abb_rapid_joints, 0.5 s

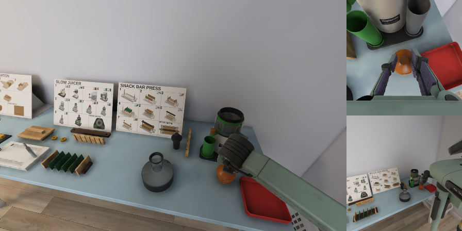R joints 69 86 -82 140 -117 90 74, 665 -5 101, 52 -4 -85, -8 -100 0, 35. Torso joints 618. Base. Camera 235 39 605, 73 36 -58, 45 -90 0
MoveAbsJ [68.5,86.0,-81.9,140.0,-116.8,89.8,73.6], vmax, fine, tool0;
g_MoveTo 34.5;
Set_torso [618.2];
Set_base [0.0,0.0,0.0];

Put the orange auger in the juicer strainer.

MoveAbsJ [68.5,86.2,-81.4,140.0,-116.3,89.9,73.5], vmax, fine, tool0;
g_MoveTo 0.1;
